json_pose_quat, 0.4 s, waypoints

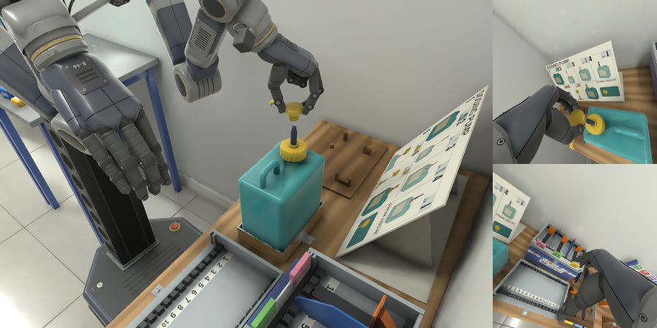R 517 -153 397, 0 0 -100, 100 0 0, 96, tips 15 -12 123, 21 106 124, 4 106 125, -13 107 122, -28 104 102. L 530 179 316, 0 0 -100, -73 -68 0, 26, tips 14 -25 124, 23 -66 126, 5 -66 125, -10 -43 56, -22 -41 51. Base. Camera 878 -307 694, -53 53 -66, 74 67 -5
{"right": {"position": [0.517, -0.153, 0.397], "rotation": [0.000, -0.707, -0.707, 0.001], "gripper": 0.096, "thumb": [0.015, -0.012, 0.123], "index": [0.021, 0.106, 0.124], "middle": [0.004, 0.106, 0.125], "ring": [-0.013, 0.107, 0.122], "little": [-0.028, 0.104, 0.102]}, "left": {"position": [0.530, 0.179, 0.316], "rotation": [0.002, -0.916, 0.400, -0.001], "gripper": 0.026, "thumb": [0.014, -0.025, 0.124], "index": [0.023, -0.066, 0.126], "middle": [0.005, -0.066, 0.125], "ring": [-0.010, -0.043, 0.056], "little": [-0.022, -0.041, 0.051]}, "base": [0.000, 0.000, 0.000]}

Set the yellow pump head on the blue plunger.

{"left": {"position": [0.531, 0.180, 0.306], "rotation": [0.002, -0.914, 0.406, -0.006], "gripper": 0.011, "thumb": [0.018, -0.062, 0.108], "index": [0.021, -0.046, 0.118], "middle": [0.005, -0.048, 0.117], "ring": [-0.010, -0.042, 0.056], "little": [-0.021, -0.041, 0.051]}}
